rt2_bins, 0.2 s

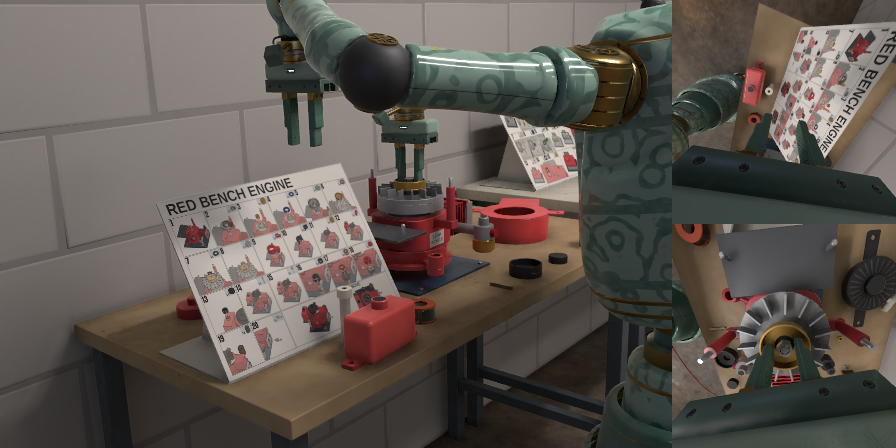R 574 -10 971, 0 2 -100, 99 13 0, 29. L 468 400 1111, 1 -1 -100, 100 10 0, 34. Base. Camera -383 1244 1263, 66 -71 -24, -74 -67 -5

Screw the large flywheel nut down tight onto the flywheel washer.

0 128 128 128 127 128 210 188 128 128 128 128 128 128 175 128 128 128
